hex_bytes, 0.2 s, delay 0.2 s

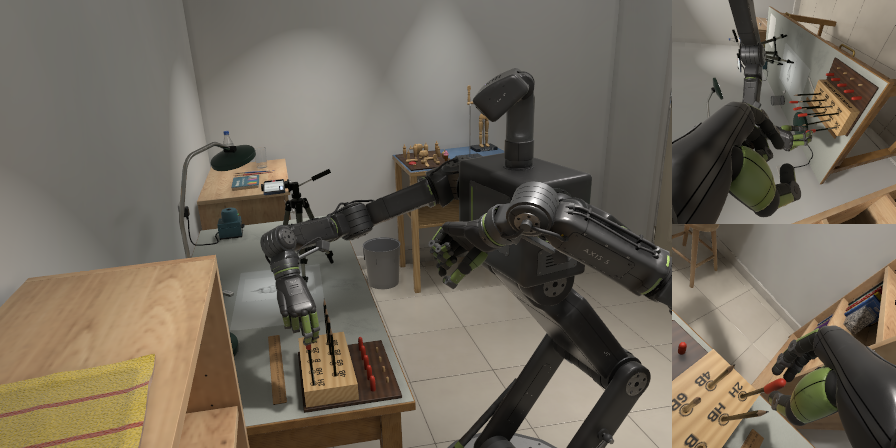R -120 649 1061, 0 100 2, 35 1 -94, 18, tips 14 30 124, 24 63 125, 5 64 125, -10 42 57, -22 42 52. L 148 436 862, -67 74 -4, 4 -2 -100, 10, tips 18 -29 106, 18 -64 108, 7 -44 74, -10 -40 66, -21 -39 60. Base. Camera 837, -3 34 94, 100 8 0

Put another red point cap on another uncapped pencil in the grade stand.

8077FC7BF800800800BE58008008007FC7F17FF8008008008008008008027F581F800800800800800800E5D800800800800800800800800800800800800800800800800800800
